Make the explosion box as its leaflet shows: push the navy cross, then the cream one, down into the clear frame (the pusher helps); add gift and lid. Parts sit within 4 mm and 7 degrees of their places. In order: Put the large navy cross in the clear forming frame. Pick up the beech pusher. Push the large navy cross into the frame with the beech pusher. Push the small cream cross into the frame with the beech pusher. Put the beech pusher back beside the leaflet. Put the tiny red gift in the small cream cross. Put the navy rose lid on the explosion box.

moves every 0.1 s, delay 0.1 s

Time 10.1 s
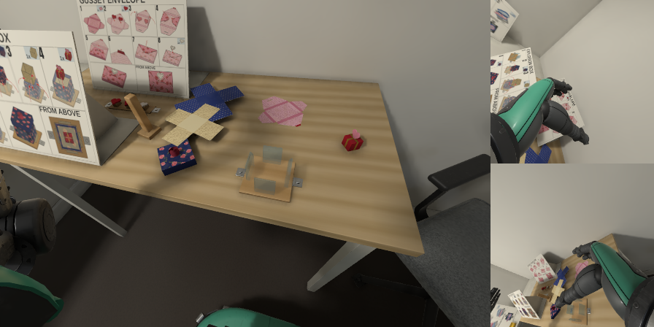C550 R573513305408514536538511592096t515488623i521606624m504606625r487607622l472604602e604578222 L423490346539498592592499461096t515512623i521394624m504394625r487393622l472396602e400570277

hold
Rm500498500
Ri498500500m500481499r500489501l500498501
Ri496500500m500456485r500458494l502476507
Ri495500500m502446462r502437467l506446496
Rm502461457r503452448l507440467
Ri498500500m502484471l504464455
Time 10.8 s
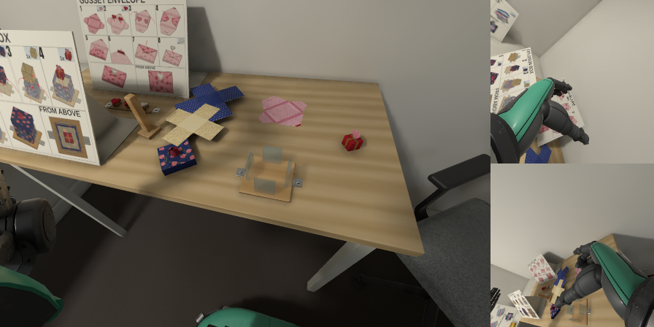C550 R573513305408514536538511592080t515488623i517606624m504559607r488560612l475574609e604578222 L423490346539498592592499461096t515512623i521394624m504394625r487393622l472396602e400570277

Rl501491467
Rm500499494l500501486
Rm500500495r500500495l501500495
R499499500l501501497
R497497499500499502500
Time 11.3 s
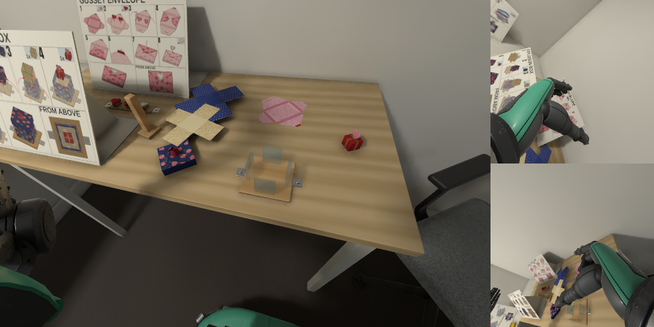C550 R573513305408514536538511592072t515488623i515606624m506543575r490540569l479538561e604578222 L423490346539498592592499461096t515512623i521394624m504394625r487393622l472396602e400570277

R494494498499497506500e501499499
R490491497498495510500e503497498
R486488496497493513500e504496499
R483484495496491517500e505495499
R481480493494489521500e506494499
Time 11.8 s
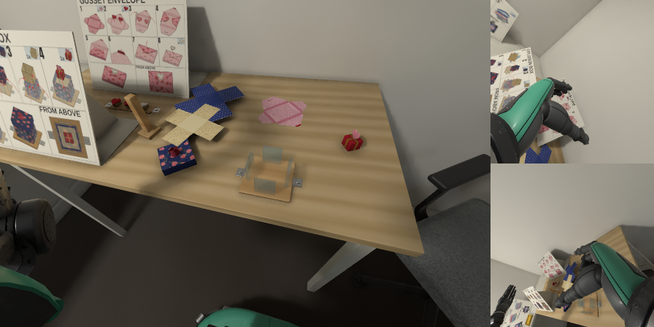C550 R569509303404502529529518594072t515488623i515606624m506543574r490540566l479539560e605577222 L423490346539498592592499461096t515512623i521394624m504394625r487393622l472396602e400570276

R481477491491487525500e506493499
R482475490487484529500e506492498
R484473490484482532500e507491498
R487472491480481535500e508491497
R492471494476480537500e508490497
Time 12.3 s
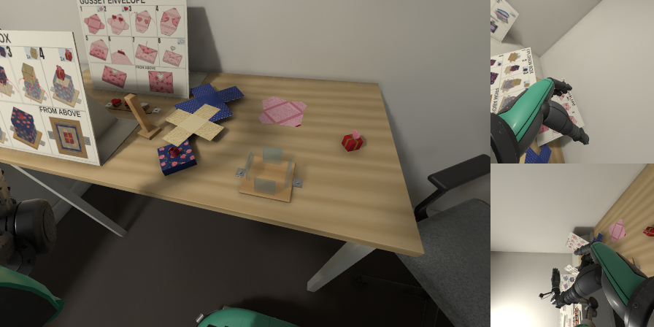C550 R559494298409459509489543590072t515488623i515606624m506543574r490540566l479539560e609573221 L423490346539498592592499461096t515512623i521394624m504394625r487393622l472396602e400570277

R497471498472478538500e508488497
R501474502467476540500e509488496
R506479508463475542500e509488495
R512484515459475543500e508488495
R515490522456474544500e508487495
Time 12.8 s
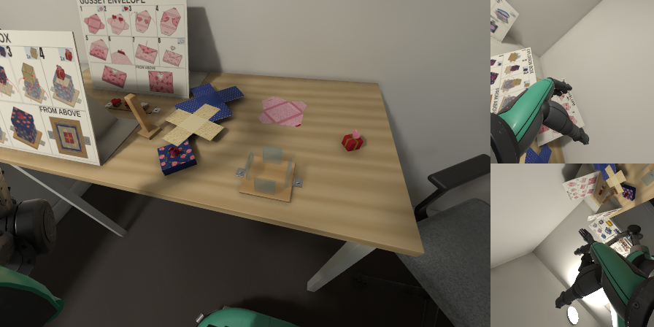C550 R559478298454413520423550541072t515488623i515606624m506543574r490540566l479539560e614566219 L423490346539499592592499461096t515512623i521394624m504394625r487393622l472396602e400570277

R517498528454473545500e508486495
R518507533453474545500e508486494
R517517535452475546500e507486494
R516526536451476547500
R515534535451478547500
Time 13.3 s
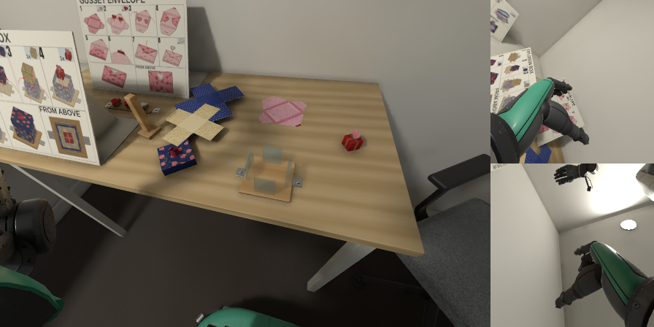C550 R570480316497442581405476479072t515488623i515606624m506543574r490540566l479539560e618558216 L423490346539498592592499461096t515512623i521394624m504394625r487393622l472396602e400570277

R513540531452481547500
R510545526453484547500
R508548521454487546500
R507549516456490545500
R506548510459494543500
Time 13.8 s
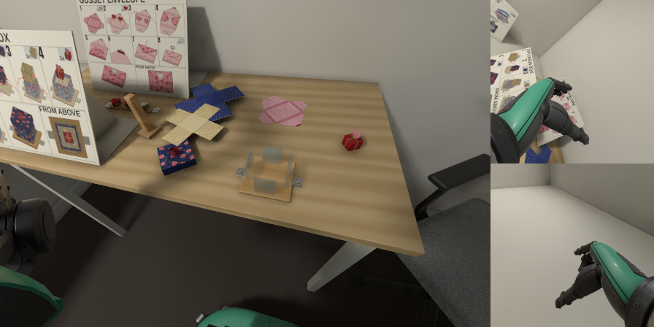C550 R575506333479523595467407515072t515488623i515606624m506543574r490540566l479539560e622550212 L423490346539498592592499461096t515512623i521394624m504394625r487393622l472396602e400570277

R504547505461496540500
R502544500464498537500
R502539497467501534500e502491494
R501535495470502530500e502489494
R501529493474502526500e502489494
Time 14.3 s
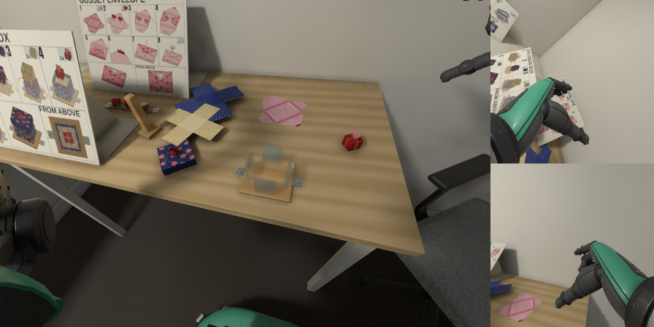C550 R576532334443553563527440575072t515488623i515606624m506543574r490540566l479539560e623545208 L423490346539499592592499461096t515512623i521394624m504394625r487393622l472396602e400570277

R500524493478503522500e501493496
R500520494481503518500e501495497
R500515494485502513500
R500511495490502509500
R500505497494501505500
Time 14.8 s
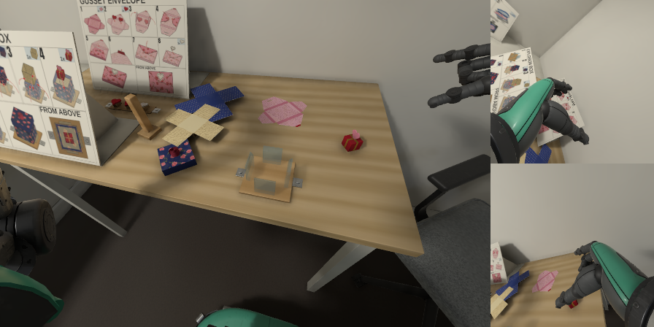C550 R575545330426549546546488588072t515488623i515606624m506543574r490540566l479539560e624541206 L423490346539499592592499461096t515512623i521394624m504394625r487393622l472396602e400570276

R500501499
hold
R500500500500500500500
hold
R500499500 L500499499
R500494499 L499494498e510500505
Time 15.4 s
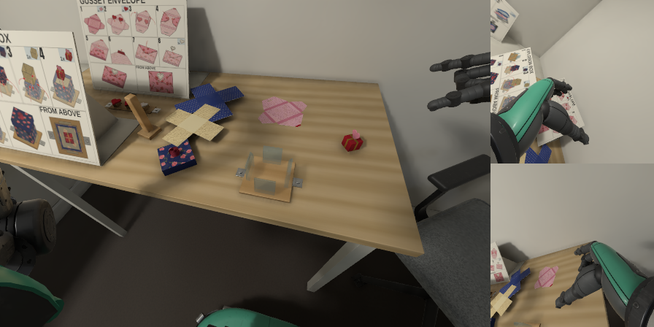C550 R575546329424548544547495588072t515488623i515606624m506543574r490540566l479539560e624541206 L423490346539499592592499461096t515512623i521394624m504394625r487393622l472396602e400570276

R499486498501500500500e498495499 L499487498501500500500e523498509
R500478498e496493500 L500479497e529492508
R500475498e495492502 L500475498e530484507
R500472499e494490503 L500472499e530480507
R500475500e494489503 L500476500e526481503
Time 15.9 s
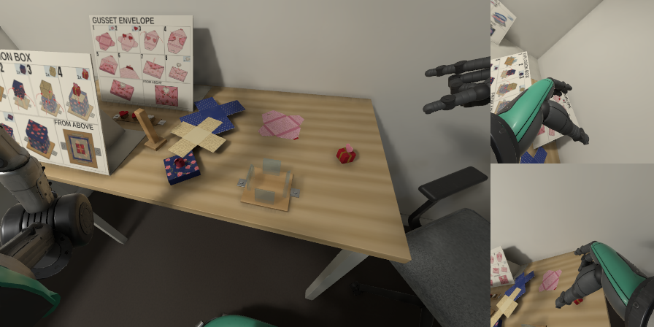C548 R576546332424547544547494588072t515488623i515606624m506543574r490540566l479539560e623547210 L424490349539497592592499461096t515512623i521394624m504394625r487393622l472396602e412575285

R500479500e495488501 L500480501e521482498
R500481500e495488501 L500481501e520483497
R499482500e494488501 L501481500e520482497
R500481501e494488502 L501481500e521481497
R501482501e494488502 L500482502e523481497
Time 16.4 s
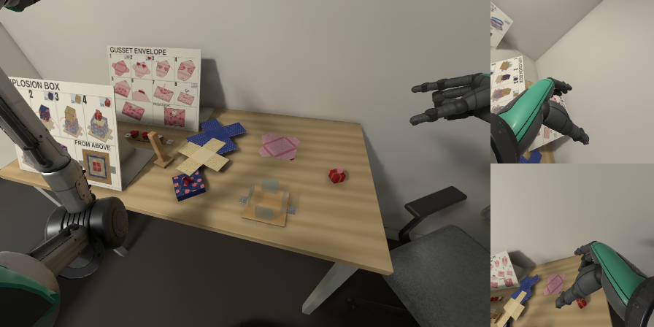C545 R578548338424547544547494588072t515488623i515606624m506543574r490540566l479539560e622555217 L426493356539498592592499461096t515512623i521394624m504394625r487393622l472396602e426579292

R500483501e493490502 L500483502e526481497
R500487501e493491501 L501487502499500500500e528484494
R500494501499500500500e493496501 L501494502e527489494
R500500500e496501501 Le519496497
Re499503501
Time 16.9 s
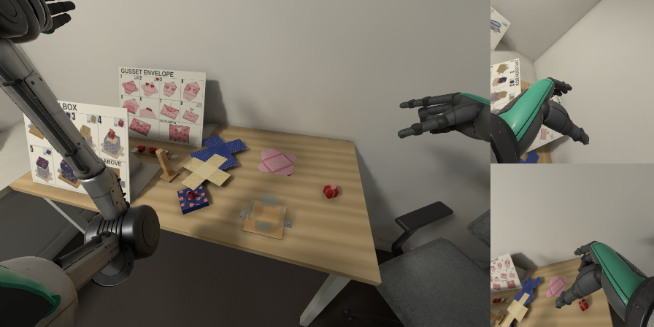C542 R579553343424547544547495588072t515488623i515606624m506543574r490540566l479539560e619562222 L427498361539498592592499461096t515512623i521394624m504394625r487393622l472396602e441582294

hold
L500499500
hold
B502501504
B507504515
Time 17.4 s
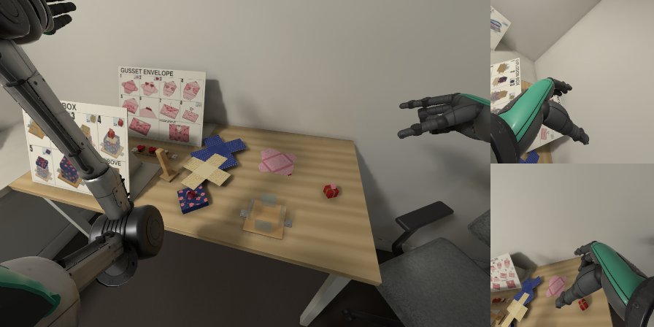C542 R579553343424548544548495588072t515488623i515606624m506543574r490540566l479539560e619562222 L428497361539498592592499461096t515512623i521394624m504394625r487393622l472396602e443582294

B515508529
B522512542
B528516554
L498501504 B532519564
B534521570
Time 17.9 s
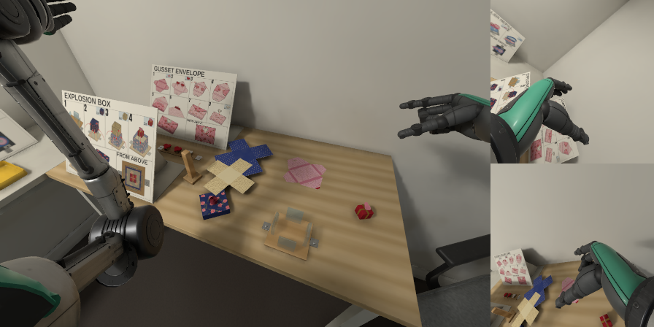C542 R579553343424547544548495588072t515488623i515606624m506543574r490540566l479539560e619562217 L428497361539498592592499461096t515512623i521394624m504394625r487393622l472396602e445582293

B535522572
B536522572
B534520569
B531518562
B526515552
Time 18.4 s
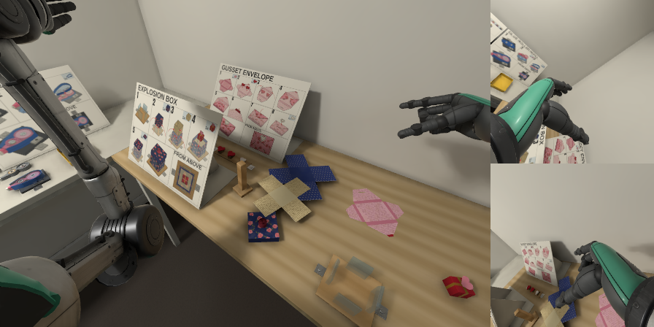C542 R579553343424548544548495588072t515488623i515606624m506543574r490540566l479539560e620562216 L427497361539499592592498461096t515512623i521394624m504394625r487393622l472396602e445581292

B520512540
B514508527
B507503512
hold
hold
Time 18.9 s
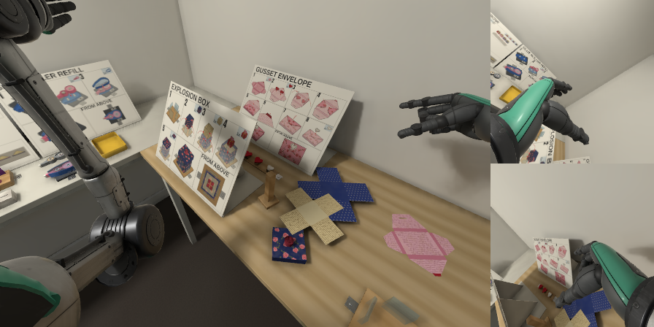C543 R579553343424548544548495588072t515488623i515606624m506543574r490540566l479539560e620562221 L427498361539499592592498461096t515512623i521394624m504394625r487393622l472396602e443581293

hold
hold
hold
hold
hold
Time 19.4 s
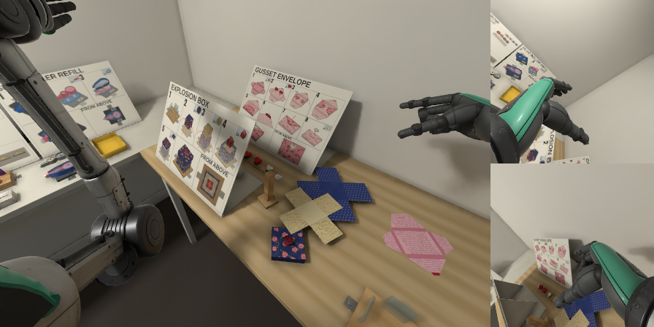C542 R579553343424548544548495588072t515488623i515606624m506543574r490540566l479539560e619562221 L428497361539498592592498461096t515512623i521394624m504394625r487393622l472396602e443581293

hold
hold
R500511503499498497500t500502501i500498501
R501523505498495494500t500504501i500496501
R503536508496492492500t500515504i500486504m500500498r500501498l500500498
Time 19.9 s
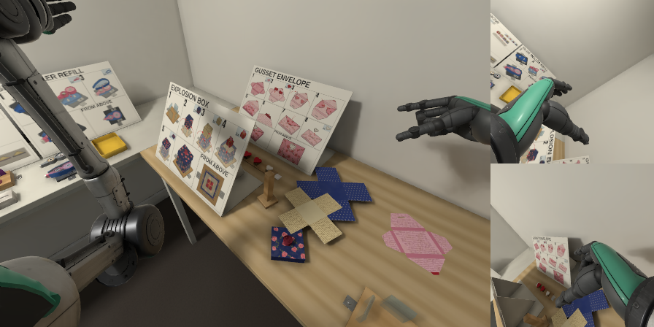C542 R579557344424550542545494589070t515489623i515604624m506543574r490540566l479539560e619562222 L428497361539498592592499461096t515512623i521394624m504394625r487393622l472396602e443581294

R504546510495491489500t500501501i500501500m500500501r500501500l499500500
R505552512495490487500m500500501r500500501l500500501
R504556512495489486500
R504558512495488486500
R504558512494488486500
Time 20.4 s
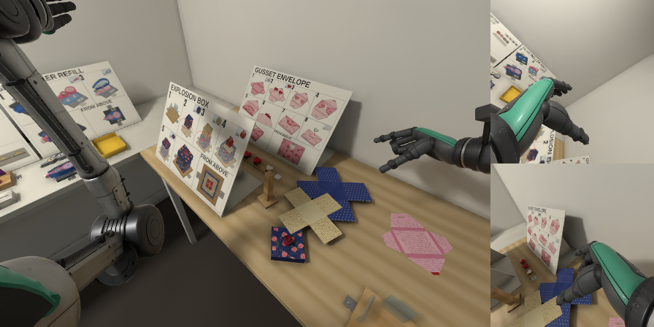C542 R581584348431569522526495596067t515491624i515603625m506543574r490540566l479539560e614568230 L428497361539498592592499461096t515512623i521394624m504394625r487393622l472396602e443581294

R503554512495489487500
R503549510496491488500
R502538508496493490500
R502526506497495492500
R501513502
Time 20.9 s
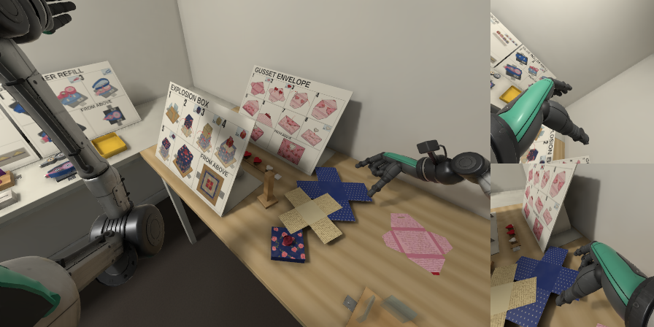C542 R583611353444583504507500600068t515491624i515603625m506543574r490540566l479539560e606573242 L428497361539498592592499461096t515512623i521394624m504394625r487393622l472396602e443581294

R500504500
hold
hold
hold
hold
R496507500
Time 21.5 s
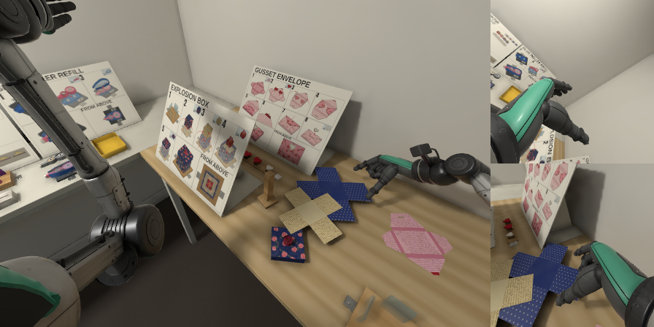C542 R584613353446584503506500600068t515491624i515603625m506543574r490540566l479539560e605573244 L428497361539498592592499461096t515512623i521394624m504394625r487393622l472396602e443581294

R492515499
R490522499
R493523500
R496522500
R498517500
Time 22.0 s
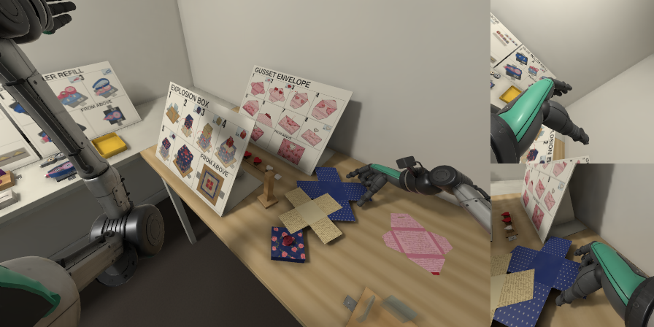C542 R580622353446584503506500600068t515491624i515603625m506543574r490540566l479539560e603576244 L428497361539498592592499461096t515512623i521394624m504394625r487393622l472396602e443581294

R500510500
hold
hold
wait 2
Rt500504501i500496501
Rt500510501i500490501
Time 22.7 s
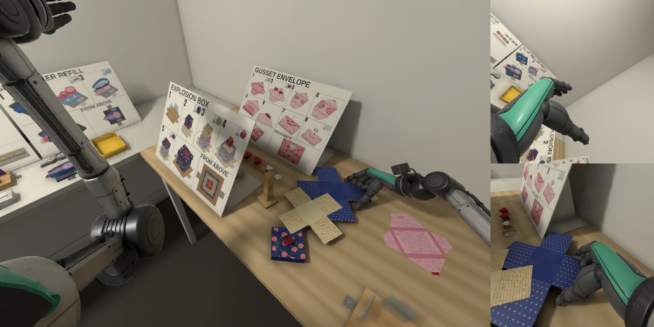C542 R580626353446584503506500600066t515492624i515602625m506543574r490540566l479539560e601578244 L428497361539498592592499461096t515512623i521394624m504394625r487393622l472396602e443581294

Rt500513500i500487500
Ri500489500
Rt500507499i500497499
Ri500497500
Rt500505500i500495500m500500499r500500499l500500499
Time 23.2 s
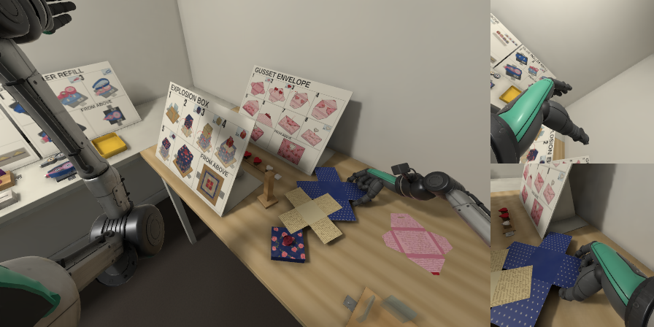C542 R580626353446584503506500600045t515506624i515588625m506543574r490540566l479539560e601578244 L428497361539498592592499461096t515512623i521394624m504394625r487393622l472396602e443581294

Rt500506500i500493500m500500497r500500497l500500497
hold
Rt500506500i500495500m500500497r500500497l501500497
Rt500504500i500496500m500500497r500500497
Ri500497500r500501498l500501499
Rt500502500i500498500
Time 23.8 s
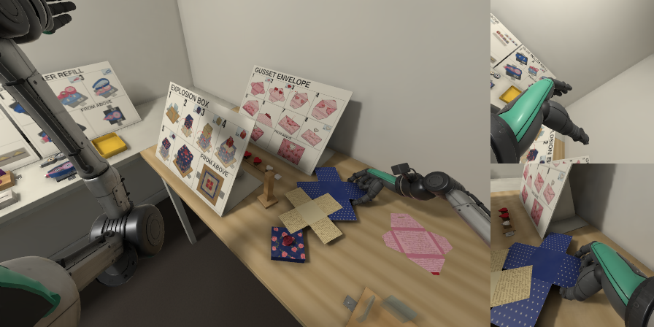C542 R580626353446584503506500600041t515508624i515585625m506543570r490540562l479539556e601578244 L428497361539498592592499461096t515512623i521394624m504394625r487393622l472396602e443581294

R500499500m500500501r500501501l500500501
R502497501i500499500m500500502
R504494501r500500502l500499501
R506494502t500501500m500500502l500500501
R508496503
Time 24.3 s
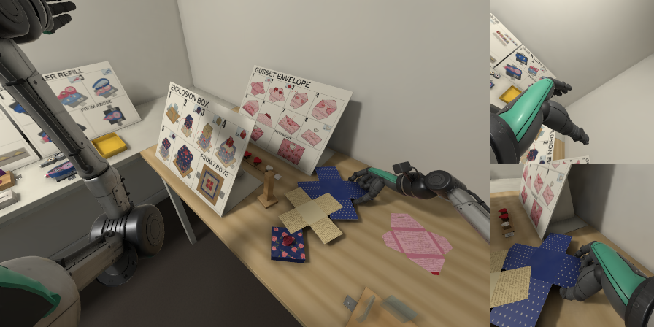C542 R581625354446584503506500600042t515508624i515586625m506543571r491541563l479539557e601577244 L428497361539498592592499461096t515512623i521394624m504394625r487393622l472396602e443581294

R508498504
R507498503l500500501
R504498502r500499501
Rm500500501
R500500500
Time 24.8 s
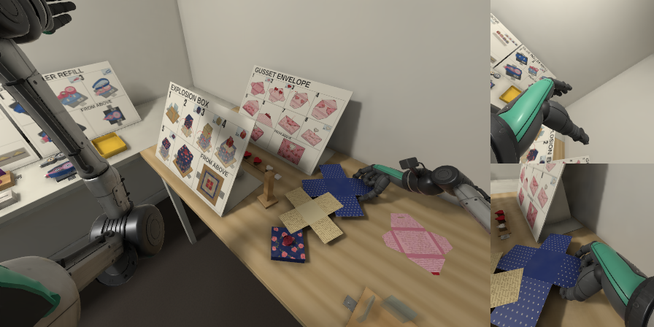C542 R584624355446584503506500600042t515508624i515586625m506543572r491541564l478540558e601576247 L428497361539498592592499461096t515512623i521394624m504394625r487393622l472396602e443581294

hold
R501500500
R508498503
R515496507
R518496508
